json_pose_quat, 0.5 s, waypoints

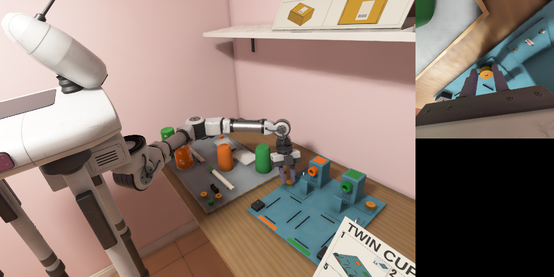R 797 -132 836, -12 -28 -95, 91 -40 0, 31. Base. Camera 202 -700 1508, 37 80 -48, 86 -49 -15
{"arm": {"position": [0.797, -0.132, 0.836], "rotation": [0.086, 0.828, 0.539, -0.129], "gripper": 0.031}, "base": [0.000, 0.000, 0.000]}

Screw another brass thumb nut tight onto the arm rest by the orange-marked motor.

{"arm": {"position": [0.798, -0.148, 0.836], "rotation": [0.085, 0.831, 0.534, -0.129], "gripper": 0.030}}
